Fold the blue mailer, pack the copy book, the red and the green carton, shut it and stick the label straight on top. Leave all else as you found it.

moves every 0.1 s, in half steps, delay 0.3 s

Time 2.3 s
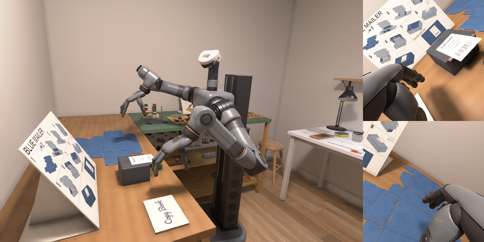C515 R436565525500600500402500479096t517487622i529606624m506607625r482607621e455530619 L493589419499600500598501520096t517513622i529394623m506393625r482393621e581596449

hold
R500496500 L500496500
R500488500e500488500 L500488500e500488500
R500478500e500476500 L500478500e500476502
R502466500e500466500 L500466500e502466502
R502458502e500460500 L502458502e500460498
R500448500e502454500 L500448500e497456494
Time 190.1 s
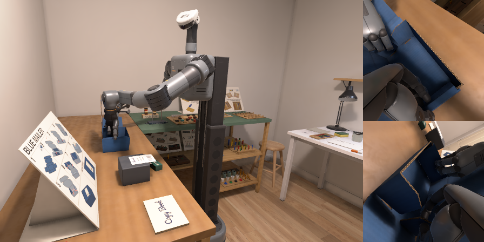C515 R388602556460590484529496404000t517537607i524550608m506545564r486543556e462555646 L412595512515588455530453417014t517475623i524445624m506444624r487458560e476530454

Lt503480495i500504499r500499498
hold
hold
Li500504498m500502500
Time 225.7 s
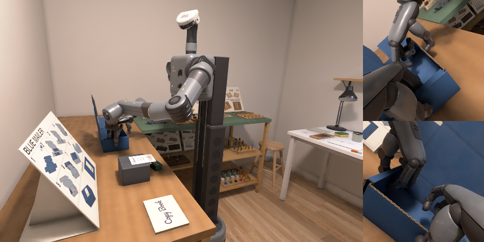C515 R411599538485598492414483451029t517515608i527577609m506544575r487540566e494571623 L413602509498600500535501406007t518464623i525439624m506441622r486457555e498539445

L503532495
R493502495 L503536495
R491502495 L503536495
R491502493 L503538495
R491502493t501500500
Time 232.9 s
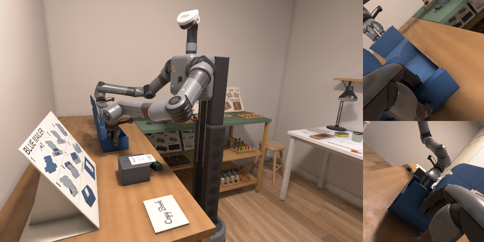C515 R377587578515594470541467415054t517513624i527583625m506583624r487540566e438546637 L413602509497600500534501406007t519463623i525439624m506441622r486457555e497539446

R515494461511500504500
R515494461513500506500
R515498461513500506500
R513502462513500506500m500499500
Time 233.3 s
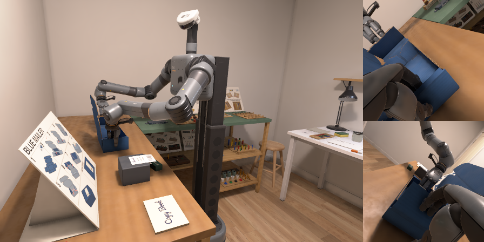C515 R381585571512596475542472414059t517510624i527584625m506586625r487540566e440547638 L413602509497600500534501406007t519463623i525439624m506441622r486457555e497539446

R513506462513500506500
R511508464513500506500i500501500m500498500
R510516468511500504500
R506522475507500503500
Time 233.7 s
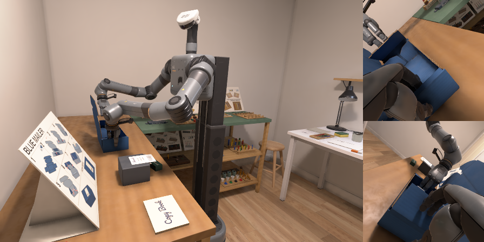C515 R385584563507599485543483411059t517510624i527583625m506586625r487540566e440547638 L413602510497600500534501406007t519463623i525439624m506441622r486457555e497539446

R503528481504500501500i500502500
R500532486504500501500
R499534490506500501500
R495534497506500501500
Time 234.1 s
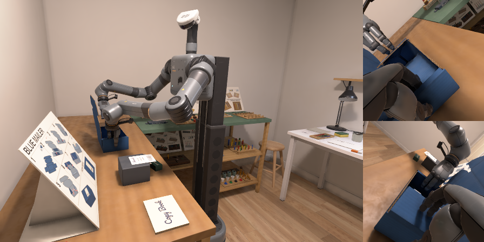C515 R387587558504600492543491410058t517510624i527583625m506584625r487540566e440548636 L413602510497600500534501406007t519463623i525439624m506441622r486457555e497539446

R494534501507500503500i500499500
R492532503507500503500m500502501
R491530505507500503500
R489528508507500503500
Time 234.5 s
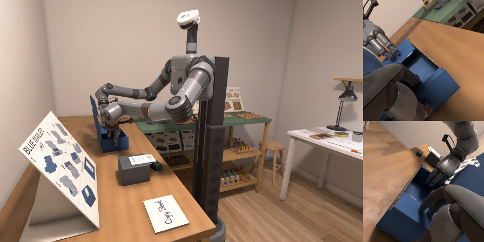C515 R388593557502600495543495410058t517510624i527585625m506583624r487540566e440549635 L413602510497600500534501406007t519463623i525439624m506441622r486457555e497539446

R491520505506500501500
Rm500498500
hold
Rm500497499
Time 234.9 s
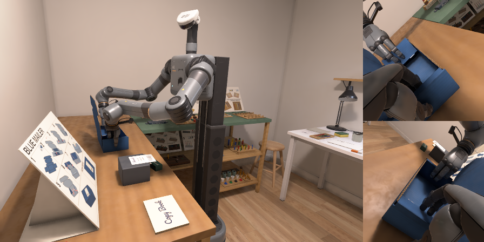C515 R387598559500600499544499410060t517510624i527585625m506586625r487540566e441550634 L413602510497600500534501406007t519463623i525439624m506441622r486457555e497539446

Rt500501500i500499500m500499499
R493502497507498503500t500503500i500498500m500498499
R495498495515498508500t500507500i500496500m500496500r500500499
R497494492520496509500r500500498
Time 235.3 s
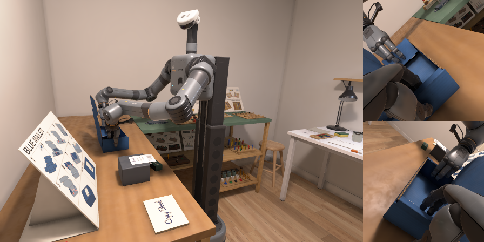C515 R387598559500600500544500410060t517510624i527585625m506586625r487540566e441550634 L413602510497600500534501406007t519463623i525439624m506441622r486457555e497539446

R497494490522496509500t500505500i500495500m500496500
R495494491524498511500t500504500i500495500m500495500r500500498
R497496490524498513500t500496500i500498500m500496500r500500502
R498496488524498513500m500496500
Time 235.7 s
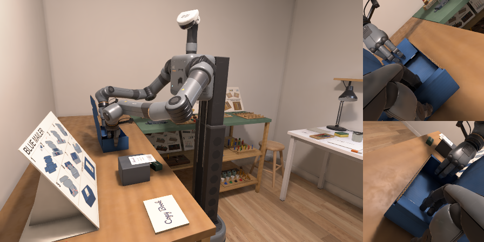C515 R387597558494599510546512412052t517516624i527583625m506585625r487540565e439549634 L413602510497600500534501406007t519463623i525439624m506441622r486457555e497539446

R500498488526500512500m500496500
R499500492520500509500t500498500m500496500
Rm500496500
hold
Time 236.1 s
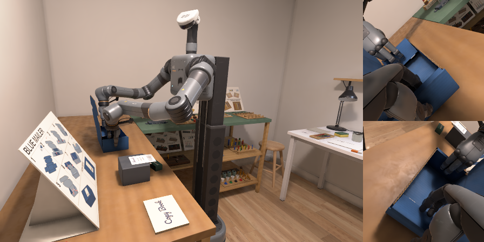C515 R387595557485595528544531416052t517513624i527581625m506583625r487540566e435547631 L413602510497600500534501406007t519463623i525439624m506441622r486457555e497539446

R494504499m500496499
Rt500501500i500498500
R495504497t500507500i499493500m500492500
R495504497502500500500t500512500i499488500m500488500
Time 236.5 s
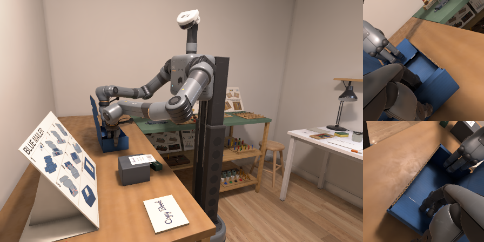C515 R388594556482593533543538418053t517512624i527581625m506582625r487540567e434546629 L413602510497600500534501406007t519463623i525439624m506441622r486457555e497539446

R497504494t500512500i499488500m500488500
Rt500511500i499490500m500487500
R495506497504502501500t500498500i499495500m500494500
R495506495i500496500m500494500
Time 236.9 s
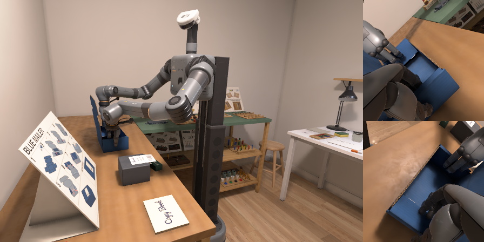C515 R388594556482592533543538418038t517520624i526572625m506576625r487540567e434546629 L413602510497600500534501406007t519463623i525439624m506441622r486457555e497539446

R495504495t501507498i500497499m500495498r500500499
R495504495502500500500t502520495i499493497m500491496r500500497
R497504494502500502500t503529491i499489496m500487494
Rt502524492i499490497r500500497
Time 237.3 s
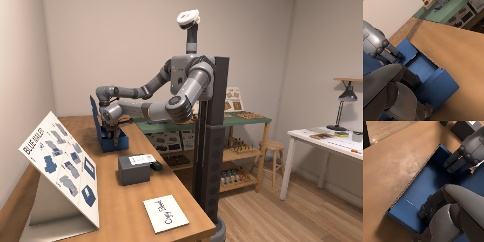C515 R388594555481592535543540419030t517521624i525565625m506569626r487540567e433546628 L413602510497600500534501406007t519463623i525439624m506441622r486457555e497539446

R501504490502498500500t502521493i499492498m500494498r500500497
R502504486504498499500t502520494m500497500r500500497
Rt502518494i500497499m500500501r500500497
Rt502515496i500499500m500502502r500500497 L507538493
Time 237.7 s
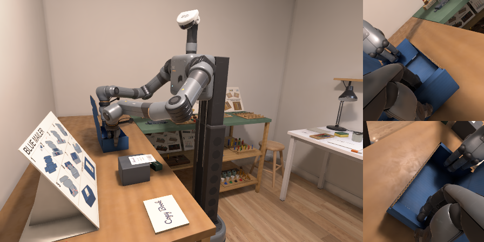C515 R388594556480591536542541419010t517532622i524557622m506558621r487541563e433546628 L413602510497600500534501406007t519463623i525439624m506441622r486457555e497539445

Rt502510497i500503501m500505502
Rt501506499i500504502m500506503r500501497
Rt501504499i501505502m500503501
Rt500503499i500504501m500502500r500501499
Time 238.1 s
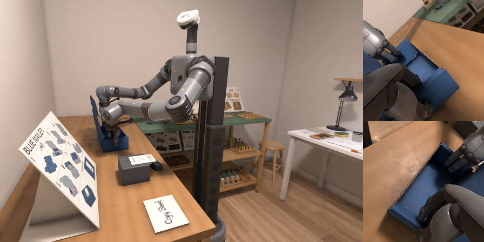C515 R388594556480590538542543420010t516531623i524555622m506558622r487541559e433546628 L413602510497600500534501406007t519463623i525439624m506441622r486457555e497539445

Rt500503499i500503501m500501500r500501501
Rt500503500m500502501r500500502
Rt501506499r500500503 L507538493
Rt501510498i500498499m500499500r500500501
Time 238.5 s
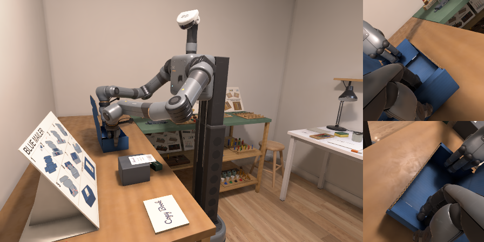C515 R389594555480590538542543420019t517527623i525561624m506563623r487542557e433546627 L413602510497600500534501406007t519463623i525439624m506441622r486457555e497539445

Rt501509498m500499500r500500499
hold
Rt501510498r500501498
Rt501512497i500499500m500498499
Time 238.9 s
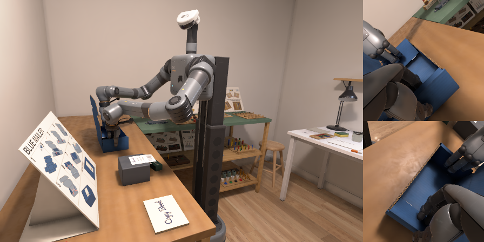C515 R389594555480590537542543420020t517526624i525561624m506564624r487542560e433546627 L413602510497600500534501406007t519463623i525439624m506441622r486457555e497539445

R497504494502500500500t502520494i500495498m500494497
Rt503527491i499491497m500490496
R499502490504500501500t503526491
R500502488504500501500t503526491i499493498r500500499
hold
